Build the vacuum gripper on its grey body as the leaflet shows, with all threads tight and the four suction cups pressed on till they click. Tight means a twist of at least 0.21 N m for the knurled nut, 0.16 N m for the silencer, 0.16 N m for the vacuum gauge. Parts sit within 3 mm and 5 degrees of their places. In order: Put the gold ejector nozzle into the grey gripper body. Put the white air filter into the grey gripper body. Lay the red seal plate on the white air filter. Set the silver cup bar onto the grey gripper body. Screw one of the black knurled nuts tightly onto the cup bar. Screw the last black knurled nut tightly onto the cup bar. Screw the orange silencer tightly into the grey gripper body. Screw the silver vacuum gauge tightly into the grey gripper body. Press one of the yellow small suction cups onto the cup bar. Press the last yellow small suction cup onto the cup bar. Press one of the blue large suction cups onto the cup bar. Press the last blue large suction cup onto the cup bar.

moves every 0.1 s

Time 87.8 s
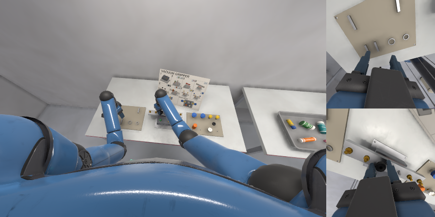C560 R494700355500600500579500562035e529639284 L413694347500600500581500441059e437652272 E506559

R500500500500445500500
R500499500500445500500
R500499499500445500500
R500500500500445500500
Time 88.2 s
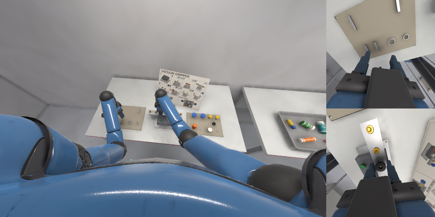C560 R494700355499600500507500600035e529639284 L413694347500600500581500441059e437652272 E506559

R500500500500445500500
R500499500500445500500
R500499499501445500500
R500500500501445500500
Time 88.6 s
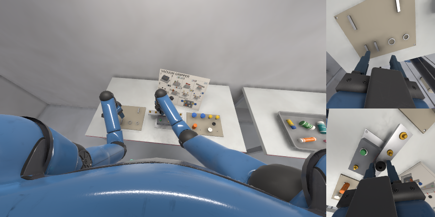C560 R494700355500600500430500572035e529639284 L413694347500600500581500441059e437652272 E506559

R500500500500445500500
R500499500500445500500
R500500500500445500500
R500500500500449500500
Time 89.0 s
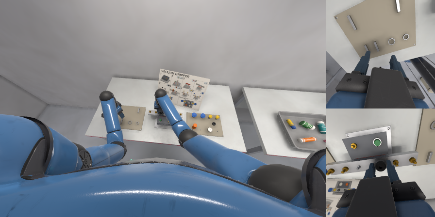C560 R494700356500600500400500497035e529639284 L413694347500600500581500441059e437652272 E506559

R500500500500468500500
hold
hold
R500499499
hold
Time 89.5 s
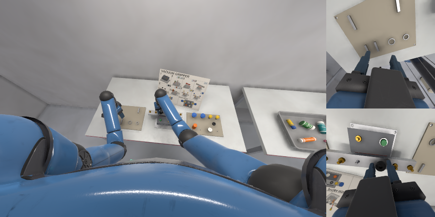C560 R494700355500600500402500479035e529639284 L413694347500600500581500441059e437652272 E506559

R500500500500500500465
hold
hold
hold
hold
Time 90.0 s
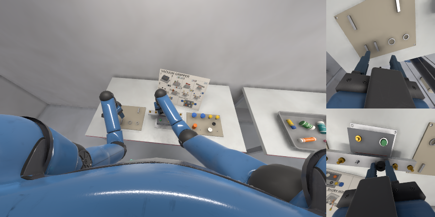C560 R494700356500600500402500479028e529639284 L413694347500600500581500441059e437652272 E506559

hold
R500499499500504500500
R500499499500522500500
R500500499500541500500
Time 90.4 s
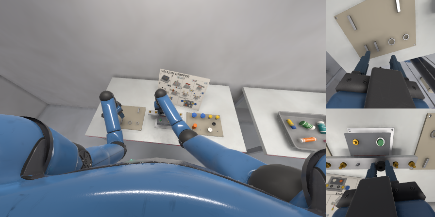C560 R494700355500600500400500502028e529639284 L413694347500600500581500441059e437652272 E506559

R500500499500549500500
R500500499500551500500
R500500500500551500500
R500499500500551500500
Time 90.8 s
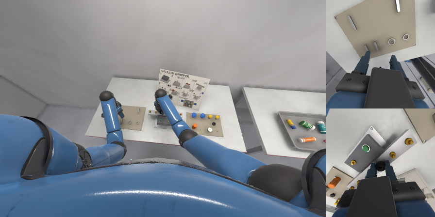C560 R494700356500600500429500571028e529639284 L413694347500600500581500441059e437652272 E506559

R500499500500552500500
R499499500500552500500
R499499500500551500500
R499500500500551500500
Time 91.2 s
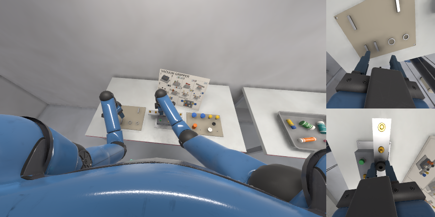C560 R494700355500600500500500600028e529639284 L413694347500600500581500441059e437652272 E506559

R499500500500551500500
R499500500500551500500
R499499500500552500500
R499499501500552500500
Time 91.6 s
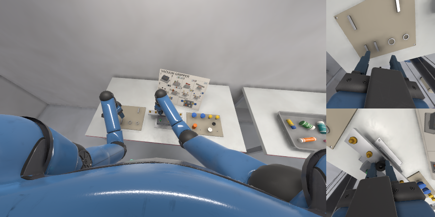C560 R494700355500600500571500571028e529639283 L413694347500600500581500441059e437652272 E506559

R499499501500551500500
R500499501500551500500
R500499501500551500500
R500499501500551500500
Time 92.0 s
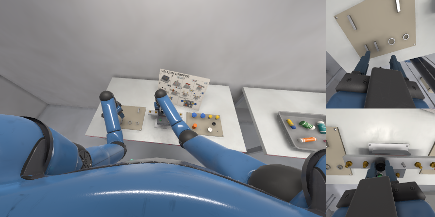C560 R494700355500600500600500501028e529639284 L413694347500600500581500441059e438652272 E506559

R500500501500552500500
R500500501500552500500
R500500501500551500500
R500500501500551500500
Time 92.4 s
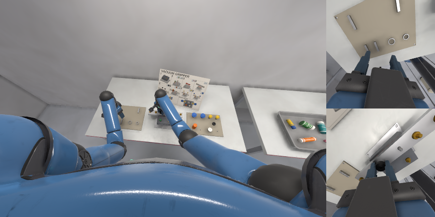C560 R494700355500600500571500430028e529639284 L413694347500600500581500441059e437652272 E506559

R500500501500552500500
R501499501500552500500
R501499501500551500500
R501499501500551500500
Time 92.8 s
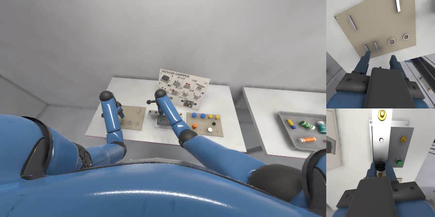C560 R494700355500600500502500400028e529639284 L413694347500600500581500441059e438652272 E506559

R501500500500551500500
R501500500500552500500
R501500500500552500500
R501500500500548500500
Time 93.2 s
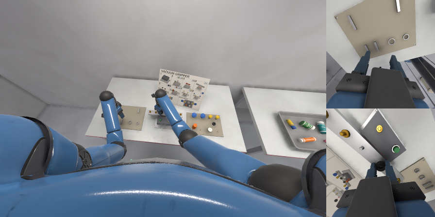C560 R494700355500600500431500428028e529639284 L413694347500600500581500441059e438652272 E506559

R501500500500530500500
hold
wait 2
R501499500500500500510
R501499500500500500508
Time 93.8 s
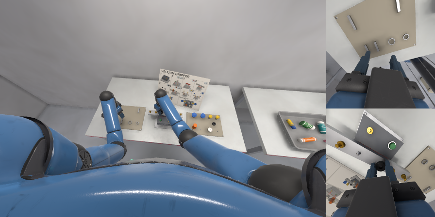C560 R494700355500600500419500441028e529639284 L413694347500600500581500441059e438652272 E506559

hold
hold
R500500499
hold
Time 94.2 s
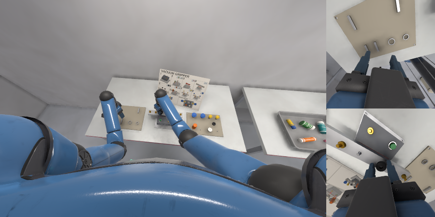C560 R494700355500600500419500441036e529639284 L413694347500600500581500441059e437652272 E506559

R499500500500488500500
R500499500500468500500
R500499500500454500500
R500500500500449500500
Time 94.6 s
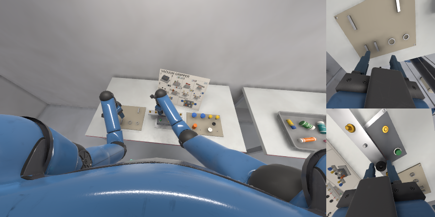C560 R494700356500600500459500409036e529639284 L413694347500600500581500441059e438652272 E506559

R500500500500448500500
R500500499500448500500
R500500499500449500500
R500500500500449500500
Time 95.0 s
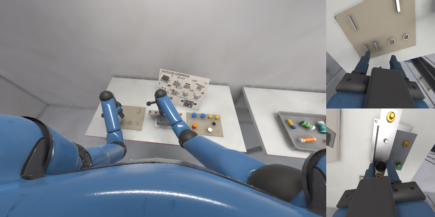C560 R494700355500600500535500406036e529639284 L413694347500600500581500441059e437652272 E506559

R500499500500449500500
R500499500500449500500
R500500500500448500500
R500500500500448500500
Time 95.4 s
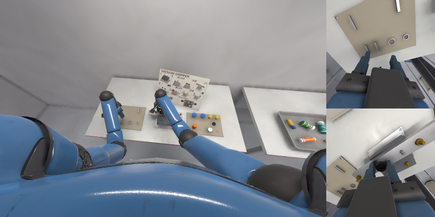C560 R494700356500600500591500459036e529639284 L413694347500600500581500441059e437652272 E506559

R500500500500449500500
R500499499500449500500
R500499499500449500500
R500500500500449500500
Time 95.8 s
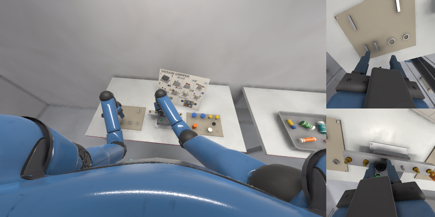C560 R494700355500600500594500534036e529639284 L413694347500600500581500441059e437652272 E506559

R500500500500448500500
R500500500500448500500
R500500500500449500500
R500499500500449500500
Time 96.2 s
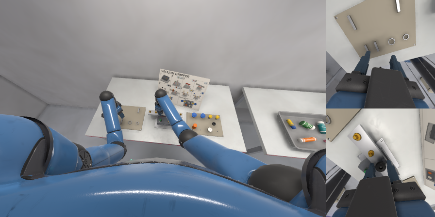C560 R494700356500600500551500586036e529639284 L413694347500600500581500441059e437652272 E506559

R501499500500449500500
R500500500500449500500
R500500499500448500500
R500500499501448500500
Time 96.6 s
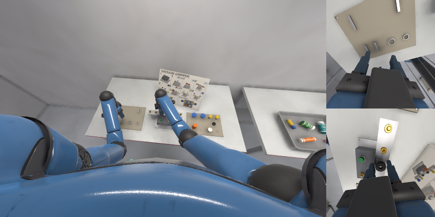C560 R494700355500600500466500594036e529639284 L413694347500600500581500441059e437652272 E506559

R500500500501449500500
R500500500500449500500
R500499500500449500500
R500499500500449500500
